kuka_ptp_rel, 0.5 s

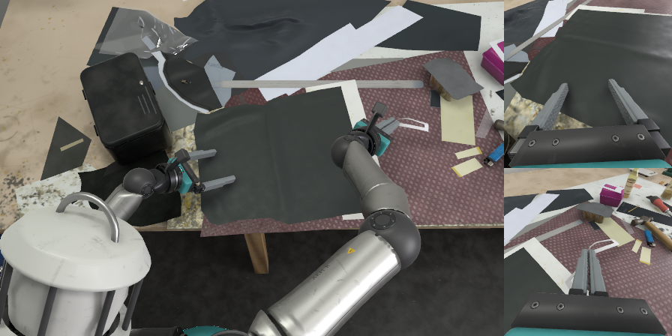R joints 86 54 -121 70 -155 46 108, 576 -507 866, 62 -57 -54, -68 -73 -1, 2. L joints 30 12 -42 81 48 -45 155, 507 -89 796, 46 -67 -58, -83 -56 -1, 80. Torso joints 219. Camera 4 -250 1788, 45 7 -89, 2 -100 -7

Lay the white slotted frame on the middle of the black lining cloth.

R: PTP_REL {A1 3.64, A2 -0.52, A3 -0.29, A4 20.92, A5 -2.60, A6 12.69, A7 2.48}
R: GRIP(5.3)
L: PTP_REL {A1 0.03, A2 0.05, A3 0.04, A4 0.21, A5 -0.05, A6 -0.17, A7 0.16}
L: GRIP(80.0)
SET_torso({t1 -1.1})
